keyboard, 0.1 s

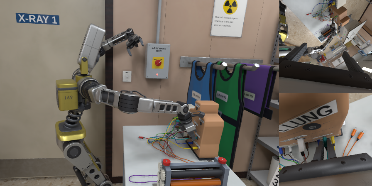R 316 450 906, 46 86 23, 11 21 -97, 11. L -24 -7 1373, 28 62 -73, 72 -64 -26, 110. Base. Camera 1385, 1 23 97, 100 -4 0

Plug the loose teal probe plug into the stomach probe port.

R> d3 x11
